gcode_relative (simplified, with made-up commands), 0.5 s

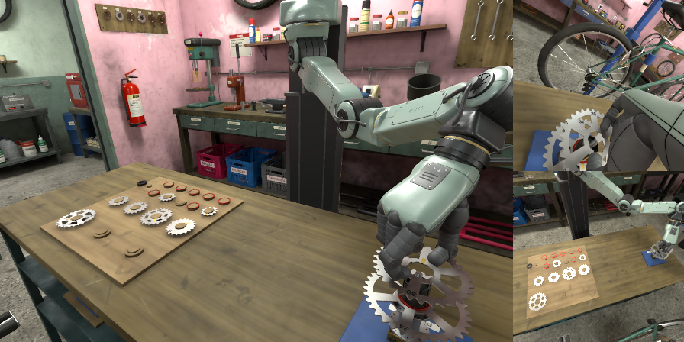R 769 312 154, 0 1 -100, 67 -74 0, 25, tips 22 26 129, 22 86 131, 8 52 83, -13 50 74. Base. Camera 1150 226 450, -86 -36 -37, -36 93 -5

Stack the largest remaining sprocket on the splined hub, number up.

G91 G1 X1.0 Y-1.3 Z-18.4 A3.6 B1.7 C0.5 S9.9
